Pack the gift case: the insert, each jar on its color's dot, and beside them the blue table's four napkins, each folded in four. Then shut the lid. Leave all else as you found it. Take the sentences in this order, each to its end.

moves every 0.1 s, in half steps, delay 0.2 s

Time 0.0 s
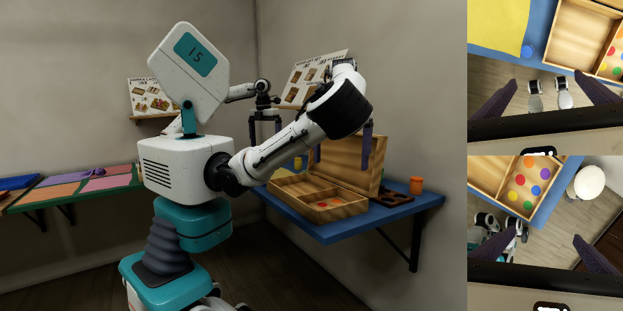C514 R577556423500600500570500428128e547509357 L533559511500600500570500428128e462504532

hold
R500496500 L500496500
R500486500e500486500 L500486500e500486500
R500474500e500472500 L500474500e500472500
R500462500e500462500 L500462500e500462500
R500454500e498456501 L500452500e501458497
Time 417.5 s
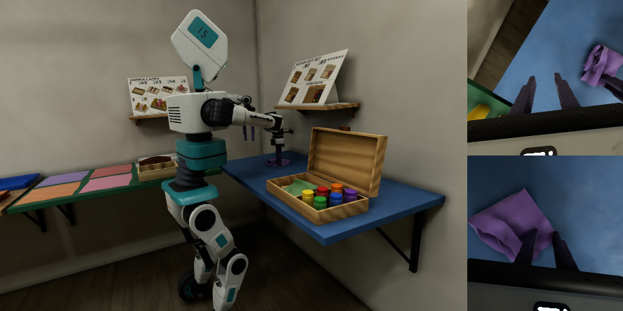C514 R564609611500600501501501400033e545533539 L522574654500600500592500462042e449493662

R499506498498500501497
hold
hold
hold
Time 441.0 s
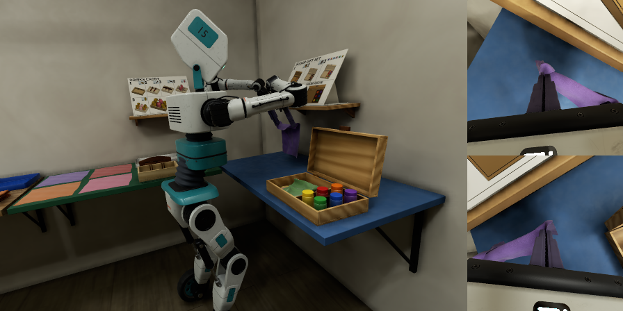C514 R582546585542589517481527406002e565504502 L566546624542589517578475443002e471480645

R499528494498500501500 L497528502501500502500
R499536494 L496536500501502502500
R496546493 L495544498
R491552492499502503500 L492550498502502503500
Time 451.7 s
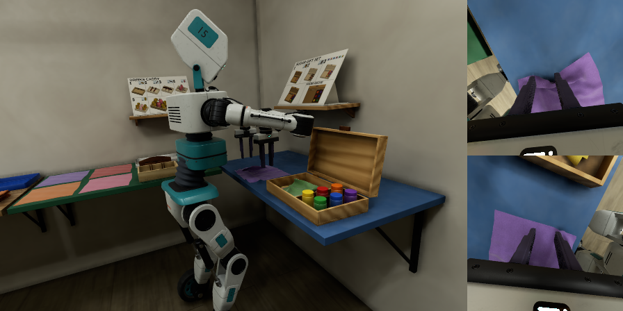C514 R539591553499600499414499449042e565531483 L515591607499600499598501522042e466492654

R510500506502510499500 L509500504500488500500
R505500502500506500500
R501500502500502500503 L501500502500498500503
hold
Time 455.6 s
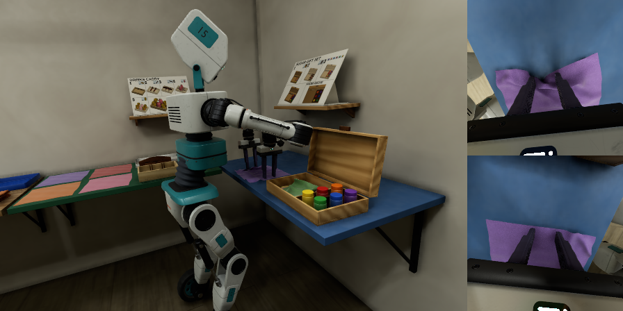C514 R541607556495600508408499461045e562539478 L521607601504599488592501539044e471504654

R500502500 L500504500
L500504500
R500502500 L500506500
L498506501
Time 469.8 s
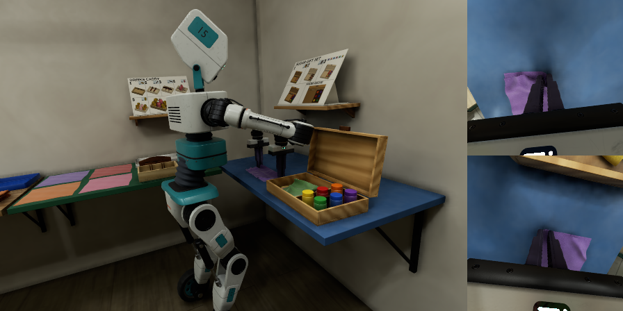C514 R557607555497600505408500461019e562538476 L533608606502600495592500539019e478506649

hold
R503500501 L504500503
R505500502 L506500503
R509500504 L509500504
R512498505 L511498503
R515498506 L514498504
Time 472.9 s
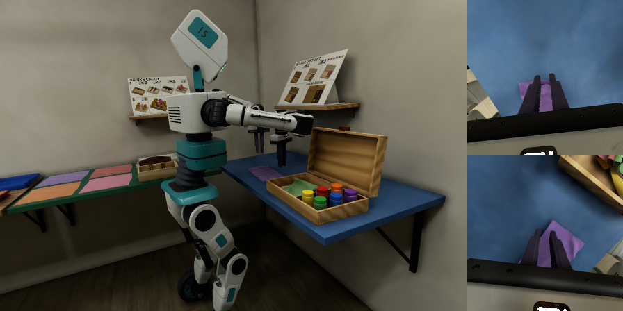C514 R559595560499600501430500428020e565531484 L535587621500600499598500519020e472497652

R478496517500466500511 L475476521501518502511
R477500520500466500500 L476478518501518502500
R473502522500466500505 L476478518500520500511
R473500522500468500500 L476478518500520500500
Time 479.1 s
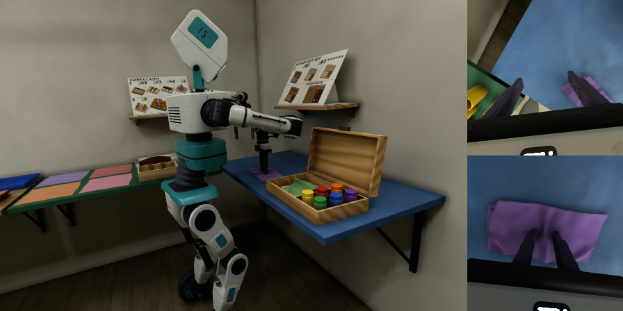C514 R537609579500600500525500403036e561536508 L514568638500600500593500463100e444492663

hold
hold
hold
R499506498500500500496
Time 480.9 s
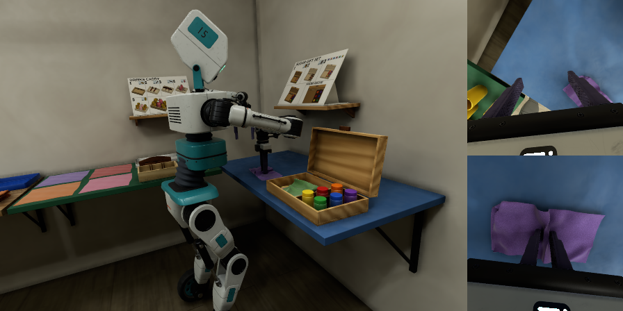C514 R537609579500600500525500403018e561536508 L514568638500600500593500462100e444492663

hold
R501506497500500500495
hold
hold
hold
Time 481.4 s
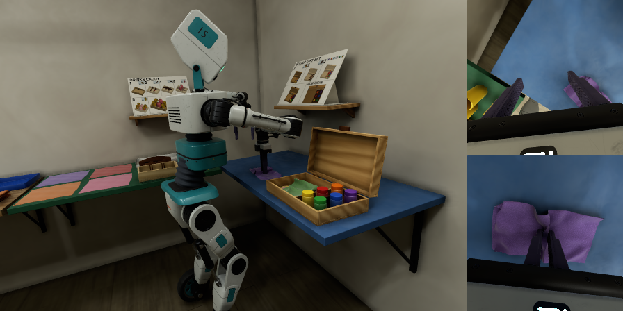C514 R537609579500600500525500403013e561536508 L514568638500600500593500463100e444492663

R499506498498500501493
R499506498498500501493
R502506499500500500495
R501506497500500500495
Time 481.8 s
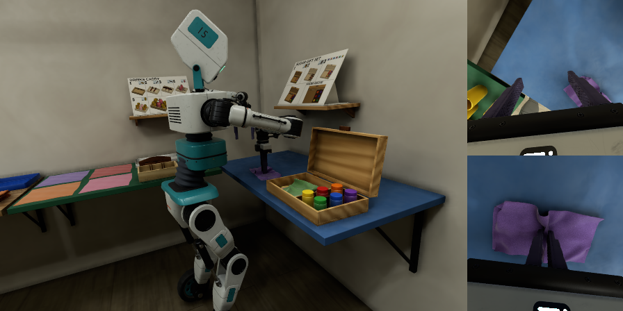C514 R537609579499600500525500403010e561536508 L514568638500600500593500463100e444492663

R499508498500500500495
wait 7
R501502497
R501496497
R500484500
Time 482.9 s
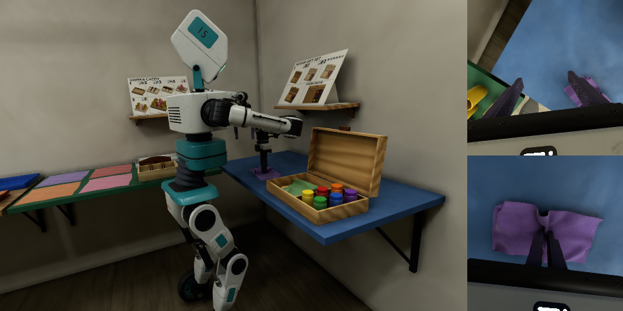C514 R537609579500600500525500403009e561536508 L514568638500600500593500462100e444492663

R500474500
R500466500
R500462500
R500458500
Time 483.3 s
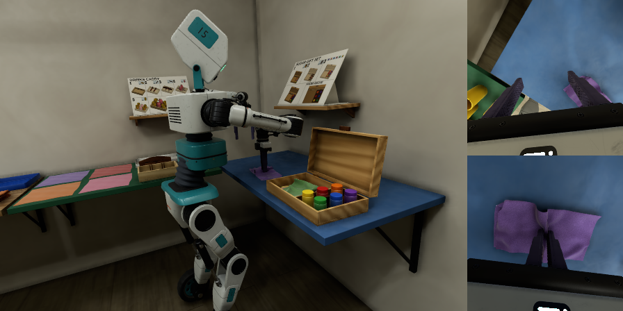C514 R537606579500600500525500403009e562535507 L514568638500600500593500462100e444492663

R500458500
R500458500
R500458500
R498460501
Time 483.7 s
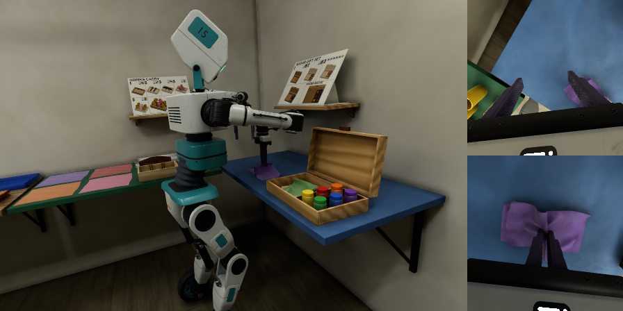C514 R537597579499600500525500403009e563531508 L514568638500600500593500463100e444492663

R500460500
R500460500
R501458502
R500460500
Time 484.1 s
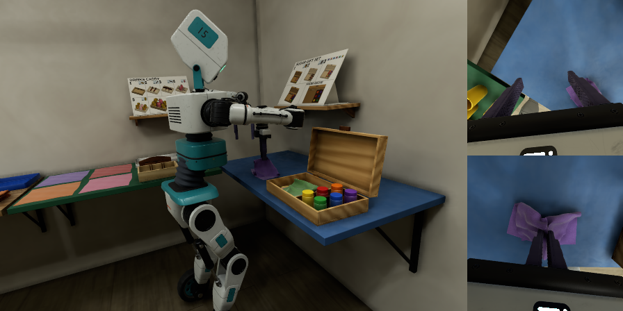C514 R537588579499600500525500403009e563526508 L514568638500600500593500463100e444492663

R500458500
R500458500
R500458500
R500460500e500468504
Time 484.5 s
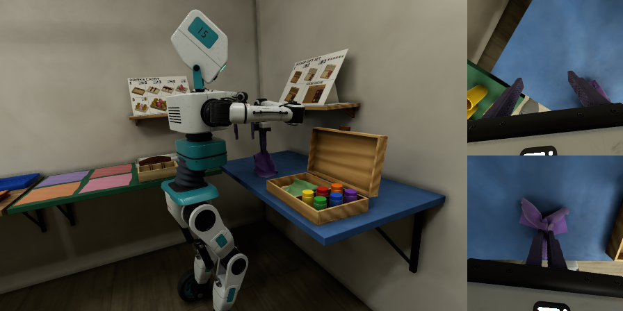C514 R537578579500600500525500403009e564522509 L514568638500600500593500463100e444492663

R500462500e501456502
R500466500e500462500 Le499496498
R500470500
R500478500
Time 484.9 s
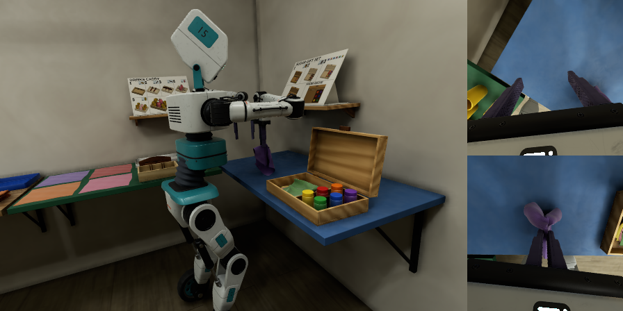C514 R537569579500600500525500403009e564514510 L514568638500600500593500463100e444491663

R500484500
R500492500
hold
hold
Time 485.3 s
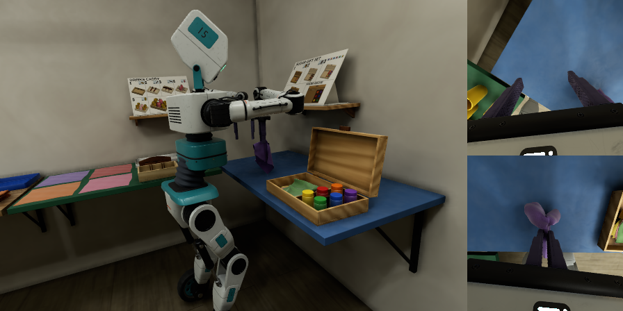C514 R537564579499600500525500403009e564511510 L514568638500600500593500462100e444491663

hold
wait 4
R504502491
R506502483
R510502474500498500500
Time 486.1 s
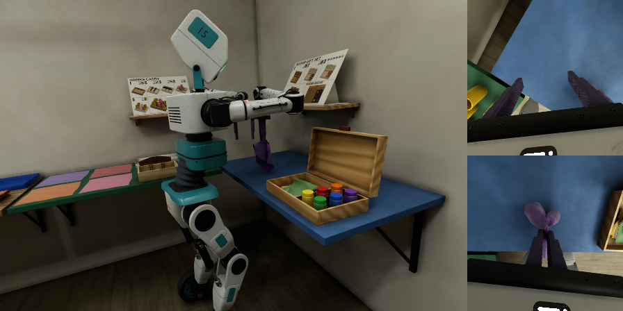C514 R537564579499600500525500403009e564511510 L514568638500600500593500462100e444491663

R511502466
R514504455498498501500
R518504446498498501500
R519504444500498500500
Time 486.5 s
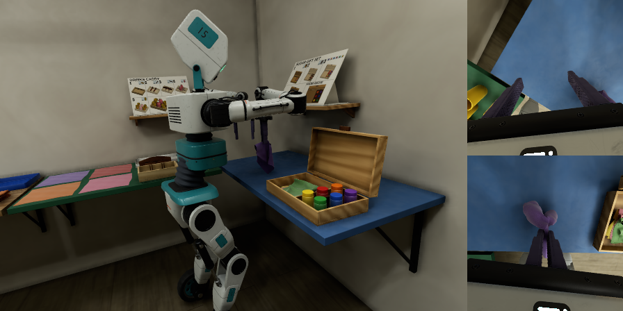C514 R539564573500600500526500404009e565511504 L514568638500600500593500462100e444491663

R519504444500496500500
R520504445
R520504445497498499500
R517506445497498499500
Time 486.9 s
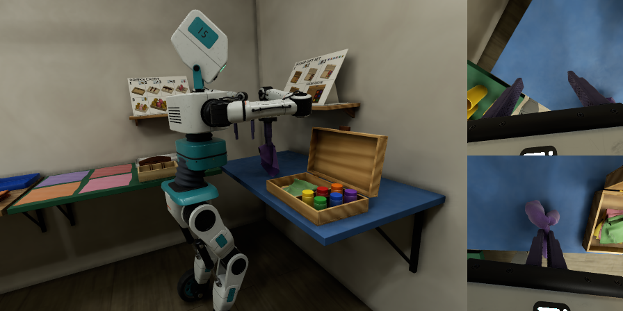C514 R543565561500600501528501404009e567513491 L514568638500600500593500462100e444491663

R517506445498496501500
R520504445
R520504445500498500500
R518506446
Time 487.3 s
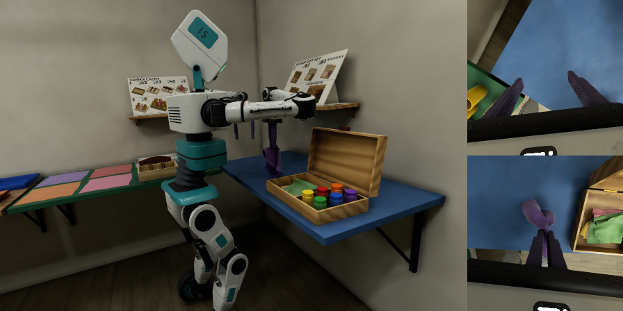C514 R547567549500600500530500405009e567514478 L514568638500600500593500463100e444491663

R518506446
R520506445498498501500
R520506445
R520508445
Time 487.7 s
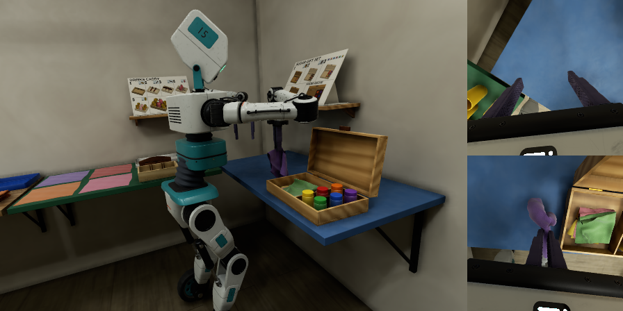C514 R552568537500600500531500405009e563516465 L514568638500600500593500462100e444491663

R520508445
R517506453
R513506463
R509504472
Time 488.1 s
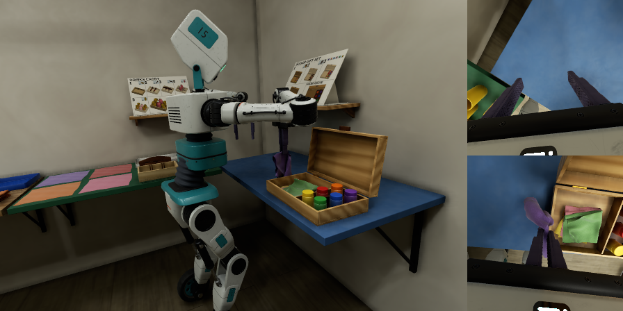C514 R556569525499600500532500405009e558516452 L514568638500600500593500462100e444491663

R508504477
R506504483
R507508484
R507512480
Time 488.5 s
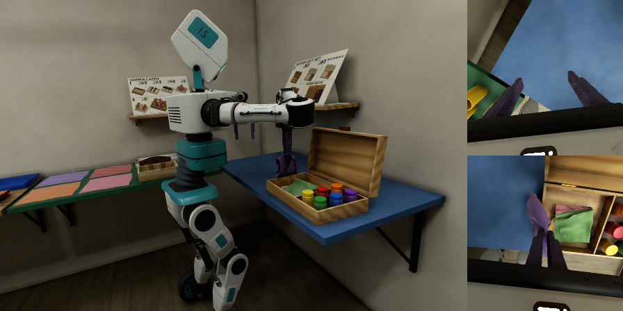C514 R558570518499600499532500405009e554516445 L514568638500600500593500463100e444491663

R509516475
R511516471
R511516471
R511516471
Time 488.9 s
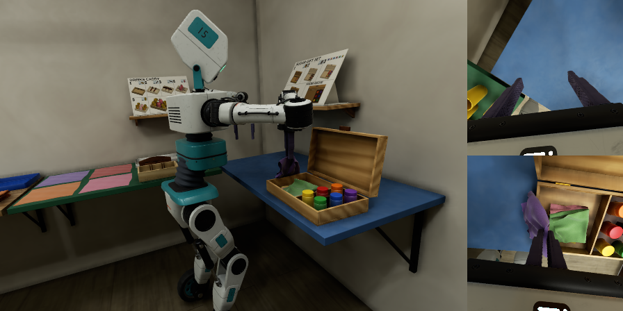C514 R560573514499600499532500405009e551517441 L514568638500600500593500462100e444491663

R511516471
R510516469
R510516469
R511516471
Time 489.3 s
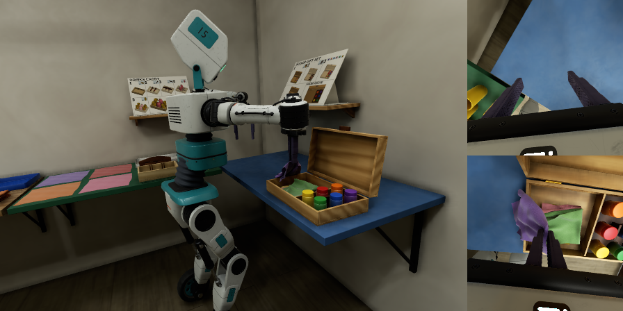C514 R563576508499600499532500405009e546517435 L514568638500600500593500462100e444491663

R511514471
R511516471
R509518472
R510518474
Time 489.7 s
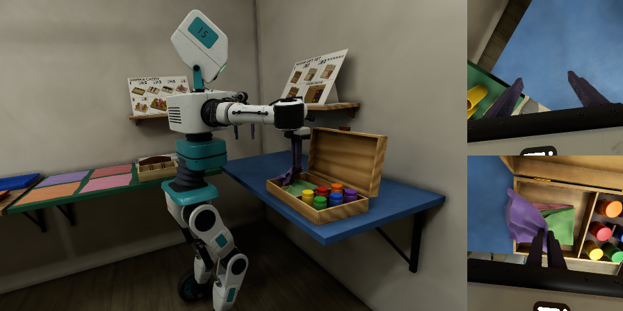C514 R565580501499600499532500405009e541516430 L514568638500600500593500462100e444491663

R509520475
R509522475
R510524476
R508524477
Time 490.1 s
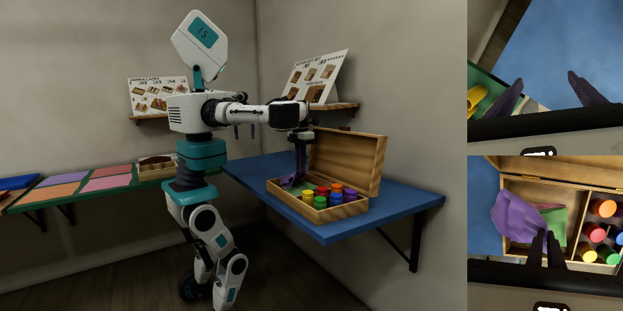C514 R567584495499600499532500405009e537516427 L514568638500600500593500463100e444491663

R506526478
R508528482
R507528484
R505524488
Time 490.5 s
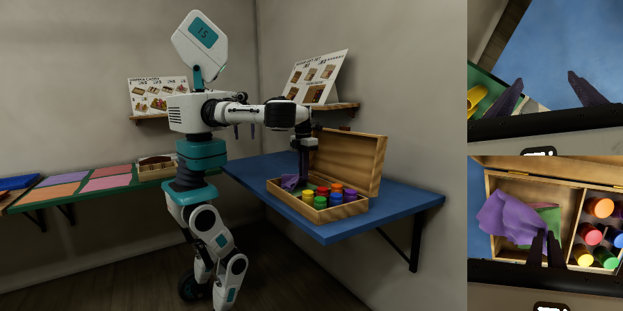C514 R569589490499600499532500405009e534515424 L514568638500600500593500463100e444491663

R502518492
R502508495
R501502497
R500500500
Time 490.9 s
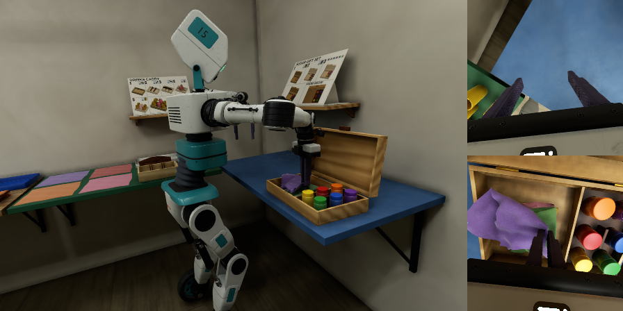C514 R570595487499600499532499405009e533515424 L514568638500600500593500463100e444491663

hold
hold
hold
R497490504
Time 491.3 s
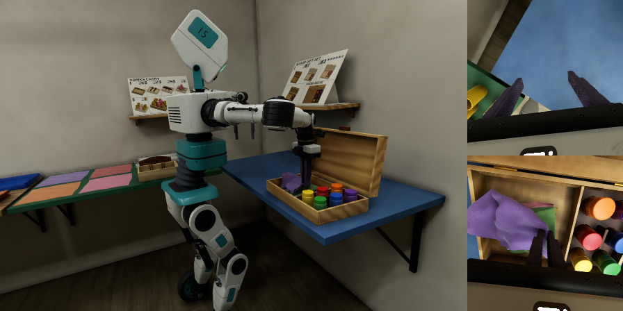C514 R570595487499600499532499405009e533515424 L514568638500600500593500463100e444491663

R498480508
R497470511
R494462515500500500500
R492452523
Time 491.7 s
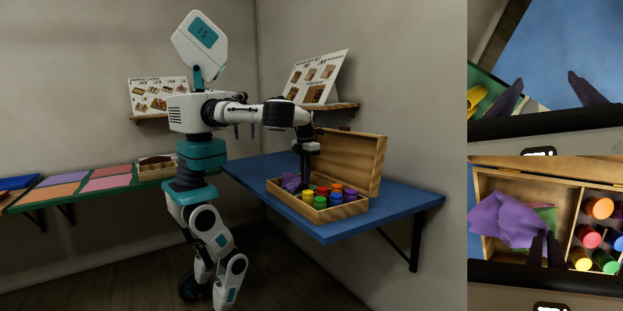C514 R570592488500600499532500405009e533515424 L514568638500600500593500463100e444491663

R491446528501500497500
R491444533502498495500
R492444534502498495500
R490444535502500495500
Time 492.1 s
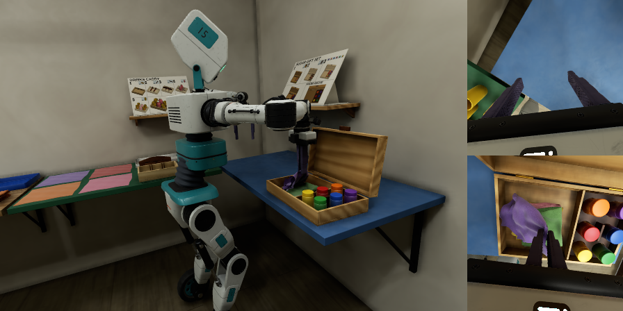C514 R568581493502600500532499405009e535515425 L514568638500600500593500462100e444491663

R490446535502500495500
R489446538503498494500e525490520 Le498500501
R490446540503498494500
R490448540502498495500
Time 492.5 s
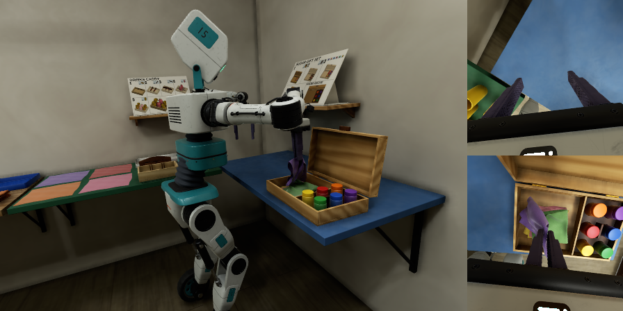C514 R566569501506600501533499406009e540515429 L514568638500600500593500462100e444491663

R491452542503498496500
R491454544503500494500
R490454547503500494500
R491454549503498494500
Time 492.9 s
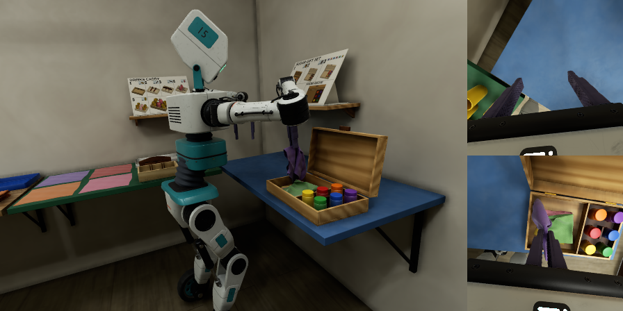C514 R564558510511599503534499406009e547513435 L514568638500600500593500463100e444491663

R492456551503498494500
R492460551503498494500e530476550
R493464552502498495500e525460548
R495472556503500494500e519454549
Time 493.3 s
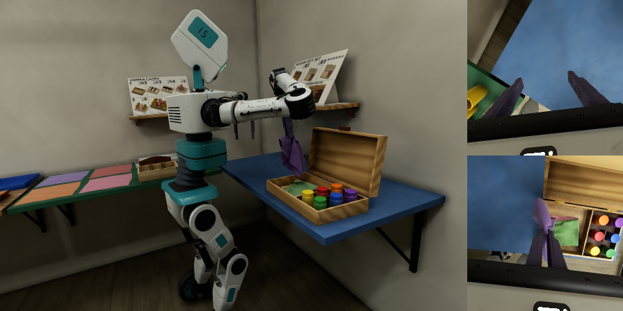C514 R562548521516599506535500406009e555510446 L514568638500600500593500463100e444491663

R497478559503500494500e518462548
R500488562503498494500e519476554
R502494565503498494500e516474553
R503498567503498494500e512470553
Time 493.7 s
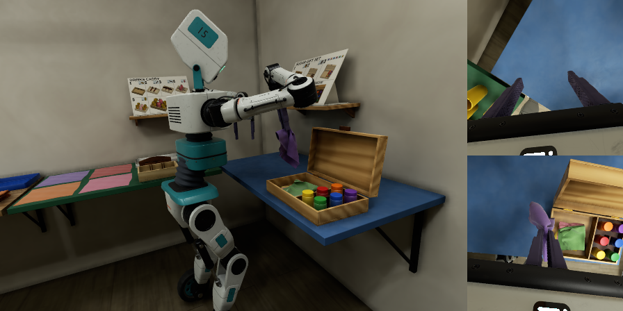C514 R560542533521598507535499406009e559501457 L514568638500600500593500462100e444491663

R503500567503498494500e510474554
R503502567503498494500
R504500569505498493500
R503502567505498493500
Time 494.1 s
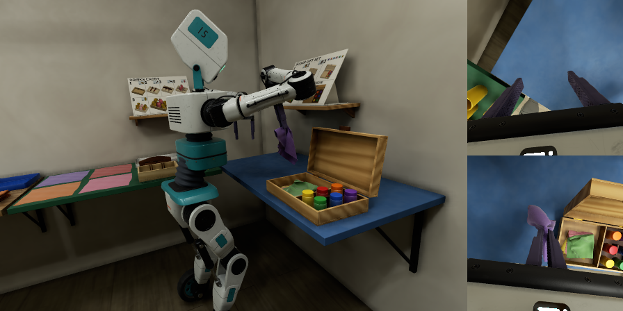C514 R561542548525596509536499407009e562495470 L514568638500600500593500463100e444491663

R503502567503498494500
R503500567503498494500
R504500569503498494500
R508502567503498494500
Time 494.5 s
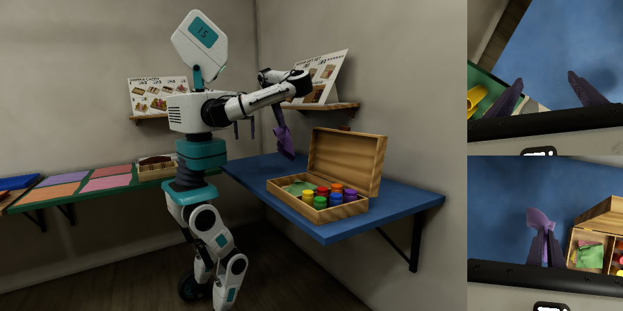C514 R562542563529595511537499407009e564493484 L514568638500600500593500462100e444491663

R511504565505498493500
R516506562505500493500
R523508561505500493500
R528512558505500493500
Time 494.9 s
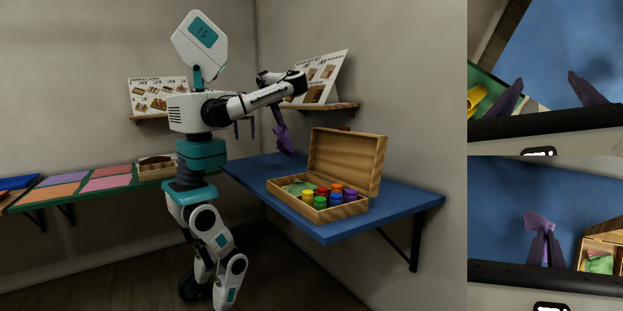C514 R564543577534593513538499408009e563492496 L514568638500600500593500462100e444491663

R530512554504498491500
R529512548504498491500
R527510540503500494500
R521506529503500496500
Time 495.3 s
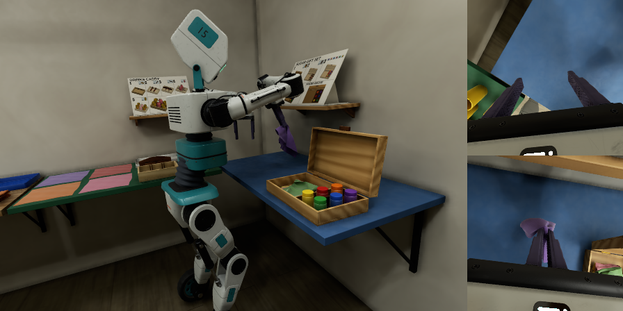C514 R570545590539591515538499408009e562493506 L514568638500600500593500462100e444491663

R514504520503500496500
R508504509
R502502503
hold
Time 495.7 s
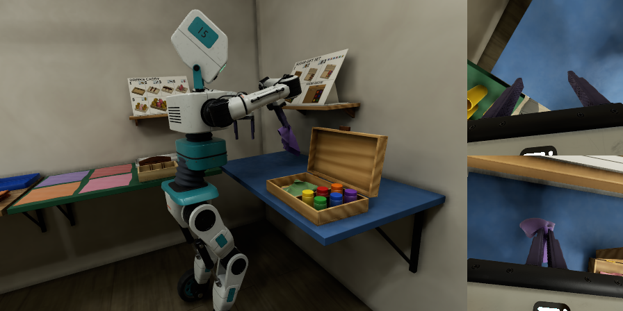C514 R574547596542589517538499408009e561494511 L514568638500600500593500462100e444491663

hold
hold
hold
hold
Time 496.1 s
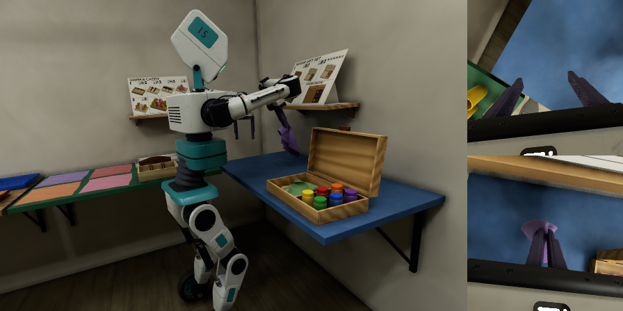C514 R574547596542589517538500408009e561495511 L514568638500600500593500462100e444491663

hold
hold
hold
hold
